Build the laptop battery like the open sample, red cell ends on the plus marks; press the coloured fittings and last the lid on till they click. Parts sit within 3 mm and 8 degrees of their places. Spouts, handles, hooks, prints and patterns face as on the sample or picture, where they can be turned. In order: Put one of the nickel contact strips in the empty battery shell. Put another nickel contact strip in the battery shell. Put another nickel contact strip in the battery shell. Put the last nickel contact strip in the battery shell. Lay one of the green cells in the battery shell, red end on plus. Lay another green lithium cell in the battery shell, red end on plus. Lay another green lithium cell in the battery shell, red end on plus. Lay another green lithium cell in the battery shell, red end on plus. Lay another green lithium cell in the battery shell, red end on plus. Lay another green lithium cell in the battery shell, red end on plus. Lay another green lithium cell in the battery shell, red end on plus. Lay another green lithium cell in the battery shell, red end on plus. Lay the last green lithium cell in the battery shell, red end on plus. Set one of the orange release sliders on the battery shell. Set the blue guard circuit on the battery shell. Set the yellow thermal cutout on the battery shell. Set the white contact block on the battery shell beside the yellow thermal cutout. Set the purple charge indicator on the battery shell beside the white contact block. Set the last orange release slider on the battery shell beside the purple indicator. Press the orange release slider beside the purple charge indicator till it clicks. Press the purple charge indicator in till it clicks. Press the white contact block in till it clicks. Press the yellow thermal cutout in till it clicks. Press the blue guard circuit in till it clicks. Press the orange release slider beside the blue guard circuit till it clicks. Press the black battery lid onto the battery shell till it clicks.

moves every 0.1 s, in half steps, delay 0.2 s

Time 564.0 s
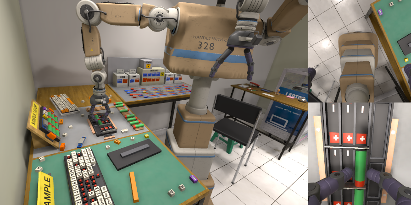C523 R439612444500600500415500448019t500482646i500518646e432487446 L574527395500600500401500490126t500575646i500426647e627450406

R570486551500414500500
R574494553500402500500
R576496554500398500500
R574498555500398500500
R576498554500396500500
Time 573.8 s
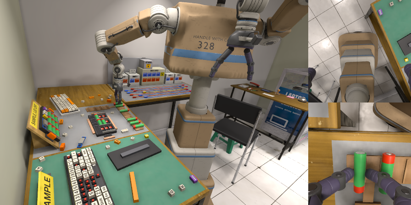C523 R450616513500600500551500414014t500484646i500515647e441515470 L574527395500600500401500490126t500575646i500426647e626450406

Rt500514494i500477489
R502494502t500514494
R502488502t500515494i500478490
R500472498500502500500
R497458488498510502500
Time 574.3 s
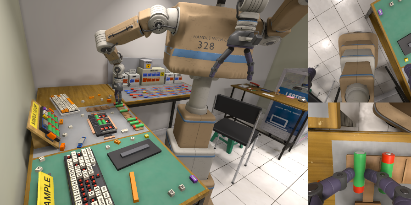C523 R450616513500600500551500414011t500485646i500513646e441515470 L574527395500600500401500490126t500575646i500426647e626450406

R489460455496536504500
R482474419492564507500
R476486400489586509500
R474492392485598509500
R474496392483602507500
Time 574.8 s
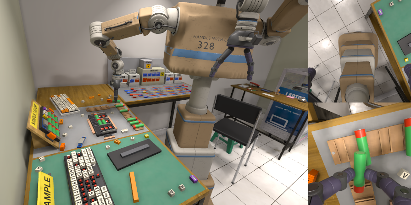C523 R446608501495600497520498402010t500486646i500513646e436507464 L574527395500600500401500490126t500575646i500426647e626450406

R474498392480602506500
R474498392476600504500
R474500396476596504500
R480508419480572502500
R486514447486546501500
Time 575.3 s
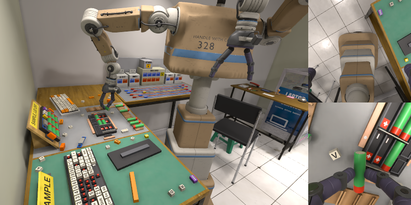C523 R438608471483598490435481426010t500486646i500513646e432495453 L574527395500600500401500490126t500575646i500426647e626450406

R494512474492524501500
hold
R502498502
hold
hold
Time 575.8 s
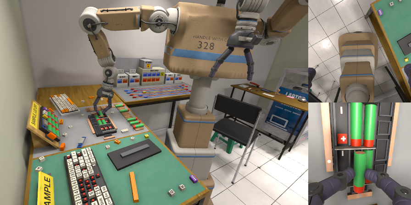C523 R435611461479597487416475451010t500486646i500513646e432493450 L574527395500600500401500490126t500575646i500426647e627449406

R502496502
R502498502
R502504504
R502508504
R502510502
R502510502
R504510500
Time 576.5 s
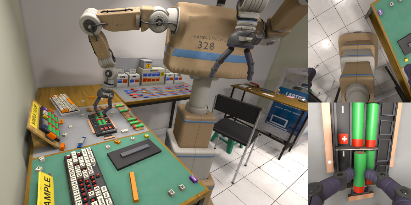C523 R435612461479597487416476451010t500486646i500513646e432494450 L574527395500600500401500490126t500575646i500426647e627450406

R504506500
hold
hold
hold
Rt500512494i500482492
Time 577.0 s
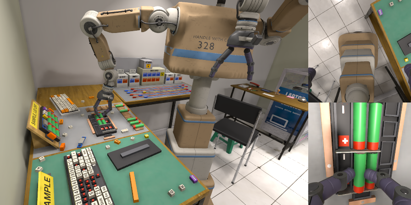C523 R436615460479597487416475451010t500486646i500513646e433496451 L574527395500600500401500490126t500575646i500426647e627450406

Rt500505498i500492497
Rt500499500i500501500
Rt500497500i500503500
Rt500497500i500504500
hold
R502496502
Rt500499500
R502496502i500501500
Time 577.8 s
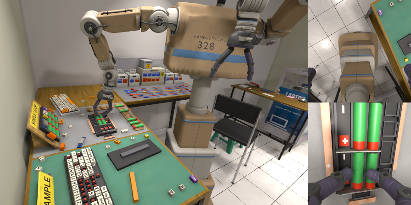C523 R436615460479597487416475451019t500482646i500517646e433496451 L574527395500600500401500490126t500575646i500426647e627450406

R504480502502498500500
R510462503502494500500
R538462503508470499500
R568474501516442499500
R586486499520418498500
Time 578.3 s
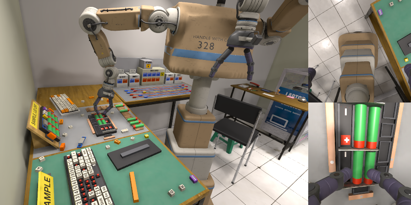C523 R437610461479597488419476447020t500481646i500518647e432493450 L574527395500600500401500490126t500575646i500426647e626450406

R590494501522404496500
R589498503520400494500
R590498501519398493500
R590498501517398491500
R592498501513398489500
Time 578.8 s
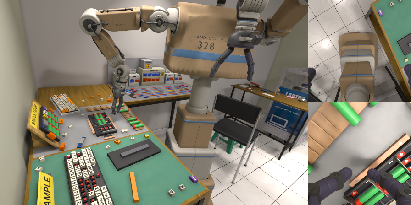C523 R462608460491599495491494401020t500481646i500519647e432495450 L574527395500600500401500490126t500575646i500426647e626450406

R578502502509422491500e508536495
R564506501506448494500e510538493
R538506501502472496500
R516500505
hold
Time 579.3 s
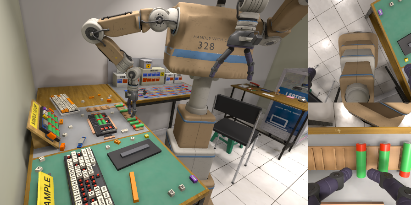C523 R480609460499600500550500413021t500481646i500519647e434503450 L574527395500600500401500490126t500575646i500426647e626450406

hold
R502514504
R504528504
R502530504
R502526502
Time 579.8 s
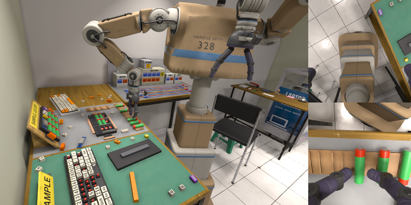C523 R481612460500600500552500414021t500481646i500519647e435506450 L574527395500600500401500490126t500575646i500426647e626450406

R502514502
R502502502
hold
hold
hold
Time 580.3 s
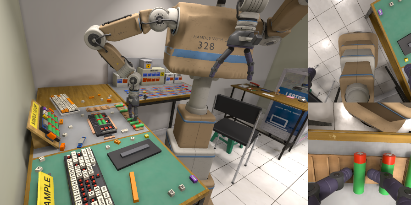C523 R481616460500600500551500414020t500481646i500519647e436510450 L574527395500600500401500490126t500575646i500426647e626450406

Rt500505500i500495500
hold
Rt500505500i500495500
Rt500501499i500498499
Rt500507497i500489495
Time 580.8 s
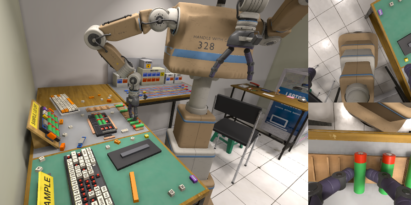C523 R481616460500600500551500414014t500484646i500516647e436510450 L574527395500600500401500490126t500575646i500426647e626450406

Rt500512494i500481491
Rt500515494i500478490
R502492504
R502482502
R500468500500496500500
R489460491500484500500
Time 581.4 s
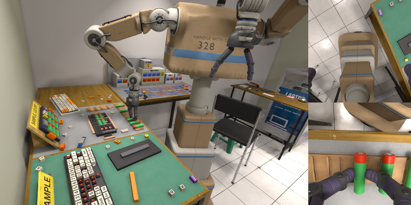C523 R481616460500600500551500414011t500486645i500514646e436509450 L574527395500600500401500490126t500575646i500426647e626450406

R466462469500456500500
R444474446500428500500
R433486437500410500500
R431494435500402500500
R431496435500400502500
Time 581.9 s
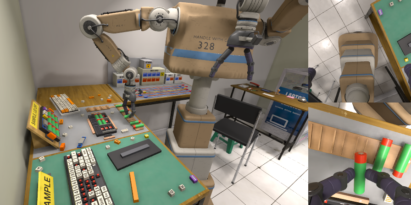C523 R474608454500600500575500434011t500486645i500514646e433497447 L574527395500600500401500490126t500575646i500426647e626450406

R431496435500400502500
R433498435500400502500
R437504439500408502500
R452514453500434500500
R472518472500460500500
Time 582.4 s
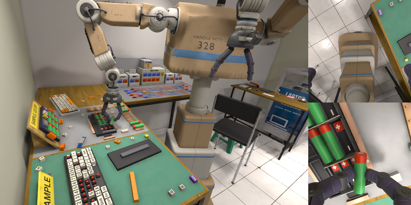C523 R455608436500600500598500519011t500486645i500514646e432486445 L574527395500600500401500490126t500575646i500426647e626450406

R487510489
hold
hold
hold
hold
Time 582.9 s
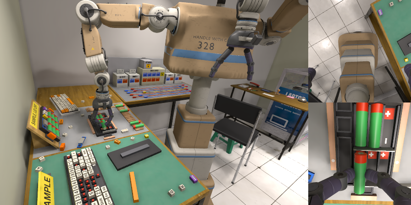C523 R448611429500600500586500551011t500486645i500514646e432489444 L574527395500600500401500490126t500575646i500426647e627450406

R502498502490498495500
R502500502481498489500
R500502504485500491500
R500506504
R500504504
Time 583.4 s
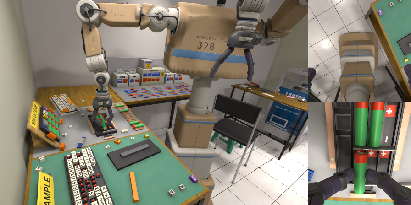C523 R448612428504600493586500551011t500486645i500514646e432488445 L574527395500600500401500490126t500575646i500426647e627450406

R498500504
R500498504502500502500
R502500504504500504500
R504504502506500506500
R504506502508500505500
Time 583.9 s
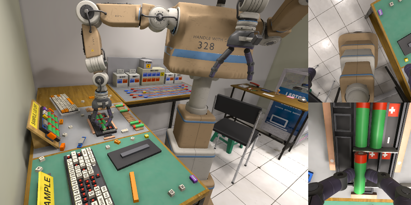C523 R448613429505600492586500551011t500486645i500514646e432489445 L574527395500600500401500490126t500575646i500426647e627450406

R502506500510500505500
R502504500508500505500
R502500500504500504500
R500496502502500502500
hold
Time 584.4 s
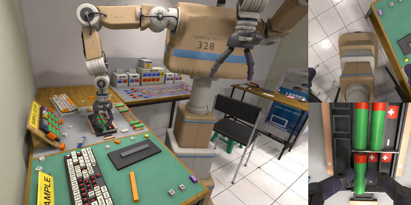C523 R448615429501600499586500551011t500486645i500514646e433492444 L574527395500600500401500490126t500575646i500426647e627450406

hold
Rt500510496i500484494
Rt500503499i500494498
Rt500499500i500501500
R502496502t500497500i500503500
hold
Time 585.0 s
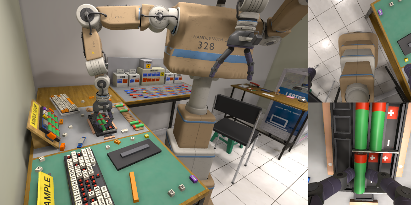C523 R448615429500600500586500551012t500485646i500515646e433492444 L574527395500600500401500490126t500575646i500426647e627450406

hold
R502494502t500498500
R504478504500498500500i500501500
R512462505500490500500
R541464515500464500500t500499500
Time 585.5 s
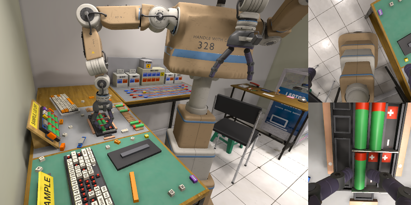C523 R448614429500600500586500551018t500482646i500518646e433492444 L574527395500600500401500490126t500575646i500426647e627450406

R570472525500434500500i500501500
R586484530500414500500
R591494531500402500500
R591498531500398500500
R589498531500400500500
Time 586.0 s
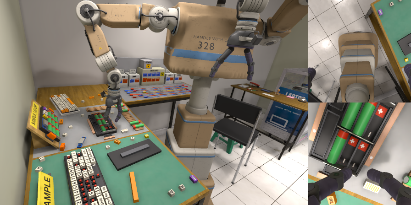C523 R463608434500600500549500587021t500481646i500519646e432489444 L574527395500600500401500490126t500575646i500426647e627450406

R589498531500400500500
R586500530500404500500
R574504524500426500500e523564482
R558508520500454500500
R533504512500478500500
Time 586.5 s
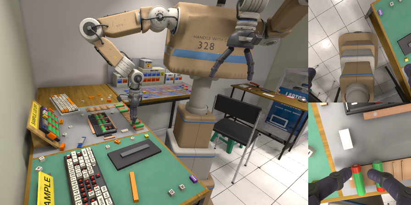C523 R486608441500600500462500593021t500481646i500519646e435504443 L574527395500600500401500490126t500575646i500426647e626450406

hold
hold
R500498502500500500500
R502500502
R502514504
R502526504
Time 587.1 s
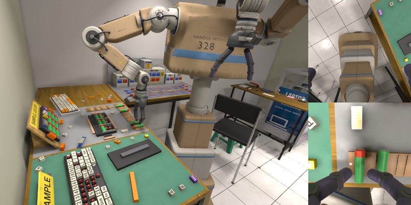C523 R491609443500600500449500586021t500481646i500519646e438512440 L574527395500600500401500490126t500575646i500426647e626450406

R502530504
R502526502
R502514502
hold
hold
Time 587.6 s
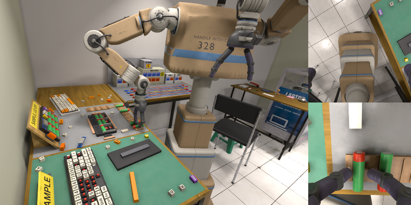C523 R491616443500600500449500586021t500481646i500519646e440515441 L574527395500600500401500490126t500575646i500426647e626450406

hold
Rt500504500i500496500
hold
Rt500504500i500496500
Rt500499500i500496500
Rt500501500i500499500
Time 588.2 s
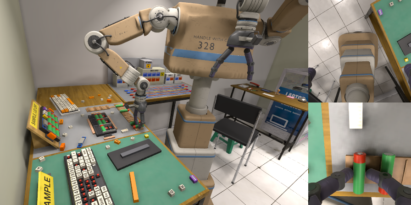C523 R491616443500600500449500586016t500483646i500516646e440516441 L574527395500600500401500490126t500575646i500426647e626450406

Rt500508497i500490496
Rt500514494i500483492
Rt500515493i500479490
R502496502t500514494
R502492502
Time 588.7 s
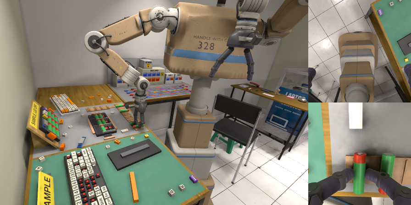C523 R491616443500600500449500586011t500485645i500514646e440516441 L574527395500600500401500490126t500575646i500426647e626450406

R500482502
R498466500500502502500
R486458497498516502500
R459466489494546506500
R437478485493572509500
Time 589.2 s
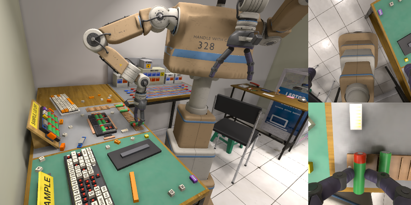C523 R491612443499600500451500587011t500485645i500513646e439514441 L574527395500600500401500490126t500575646i500426647e626450406

R426488482489590509500
R422492480485600509500
R424496480481602507500
R424498478478600506500
R424498478478598506500
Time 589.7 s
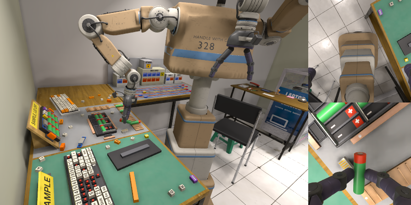C523 R473608438489599494522508597011t500485645i500513646e434501443 L574527395500600500401500490126t500575646i500426647e626450406

R428502479478590504500
R443512484482564501500
R459514491488538501500
R482508497494518500500
hold
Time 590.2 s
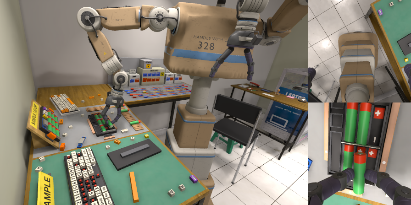C523 R454610432480597488581523554011t500485645i500513646e433494445 L574527395500600500401500490126t500575646i500426647e626450406

hold
hold
hold
R502502502
R502508504
R502512504
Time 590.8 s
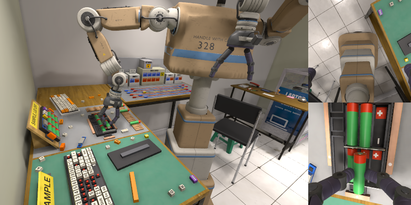C523 R453611432479597488583524550011t500485645i500513646e433494445 L574527395500600500401500490126t500575646i500426647e627450406

R504512502
R504508502
R502504500
hold
hold
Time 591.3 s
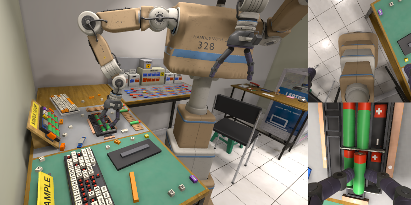C523 R453614432479597488583524550011t500485645i500513646e433498445 L574527395500600500401500490126t500575646i500426647e626450406

R502498502
hold
Rt500510496i500484493
Rt500504499i500494498
R502496502t500499500i500501500
Rt500497500i500503500
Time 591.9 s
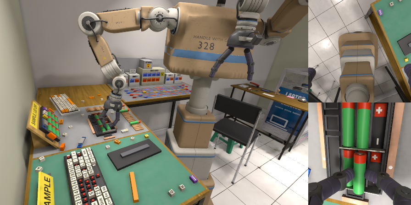C523 R453615431479597488583524550011t500485645i500514646e433498445 L574527395500600500401500490126t500575646i500426647e626450406

hold
hold
R502494504i500502500
R502480504t500499500
R503466510500506500500
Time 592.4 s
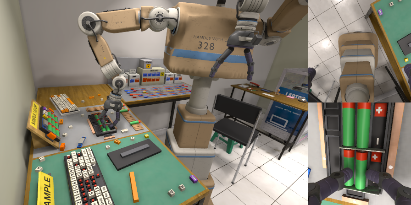C523 R453614431479597488583524550017t500482645i500516646e433498445 L574527395500600500401500490126t500575646i500426647e626450406

R509466539498524494500i500501501
R515474571495546488500
R519484591493566485500
R519492597493578483500t500499501
R522496599493584483500
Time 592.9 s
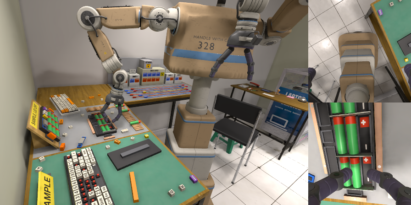C523 R455608439481598490592521534020t500481645i500519647e432492446 L574527395500600500401500490126t500575646i500426647e626450406

R522498599495586482500
R521498595497584484500
R521496595499584486500
R521498595501584486500
R521500595501580488500
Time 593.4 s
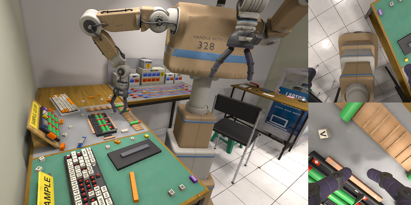C523 R460608465491600496591506459021t500480646i500519647e432496451 L574527395500600500401500490126t500575646i500426647e626450406

R516504577501560492500
R512506553502534496500
R508504529502516498500
hold
hold
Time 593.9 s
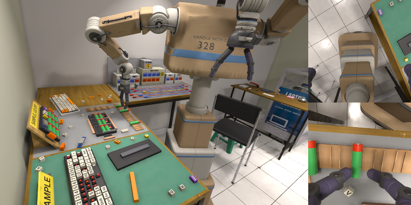C523 R465609486499600500553500415021t500480646i500519647e434503458 L574527395500600500401500490126t500575646i500426647e626450406

hold
R502512502e504512496
R502526502500498500500e506520496
R502532500
R502528502
